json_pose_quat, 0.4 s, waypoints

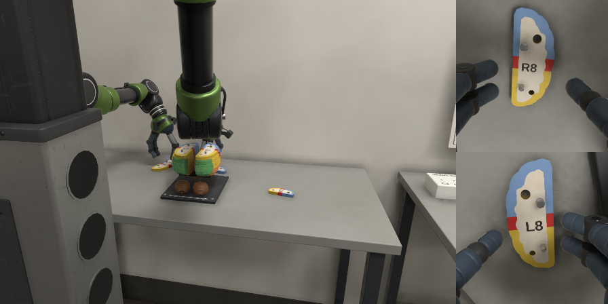R 633 -104 33, -1 0 -100, -96 28 1, 52, tips 0 -35 146, 12 34 147, -12 34 147. L 622 79 50, 0 1 -100, -31 -95 -1, 60, tips 0 39 146, 12 -38 147, -12 -37 146. Base. Camera -474 -390 452, 93 19 -32, 20 -98 0
{"right": {"position": [0.633, -0.104, 0.033], "rotation": [0.006, 0.601, -0.799, -0.005], "gripper": 0.052, "thumb": [0.000, -0.035, 0.146], "index": [0.012, 0.034, 0.147], "middle": [-0.012, 0.034, 0.147]}, "left": {"position": [0.622, 0.079, 0.050], "rotation": [0.006, -0.987, 0.158, -0.001], "gripper": 0.060, "thumb": [0.000, 0.039, 0.146], "index": [0.012, -0.038, 0.147], "middle": [-0.012, -0.037, 0.146]}, "base": [0.000, 0.000, 0.000]}

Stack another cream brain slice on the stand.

{"right": {"position": [0.633, -0.104, 0.017], "gripper": 0.049, "thumb": [0.000, -0.033, 0.146], "index": [0.012, 0.031, 0.147], "middle": [-0.012, 0.031, 0.147]}, "left": {"index": [0.012, -0.037, 0.147], "middle": [-0.012, -0.038, 0.146]}}
